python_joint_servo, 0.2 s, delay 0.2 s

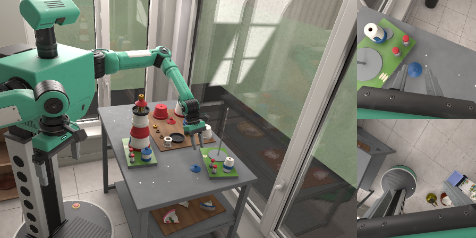R joints 142 73 -120 125 -67 98 -130, 413 -359 427, 0 0 -100, 0 -100 0, 110. L joints 90 63 -113 103 -103 38 13, 632 333 139, 42 -27 -86, -53 -85 0, 36. Torso joints 713. Base. Camera 874 -805 945, -27 83 -50, 93 36 11
right.servo_j([2.485, 1.269, -2.100, 2.182, -1.165, 1.717, -2.269])
right.gripper.move(0.110)
left.servo_j([1.571, 1.095, -1.976, 1.790, -1.790, 0.656, 0.232])
left.gripper.move(0.036)
torso.move(0.713)
base.move(0.000, 0.000, 0.000)

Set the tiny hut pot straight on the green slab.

left.servo_j([1.531, 1.038, -1.942, 1.712, -1.963, 0.675, 0.573])
left.gripper.move(0.064)
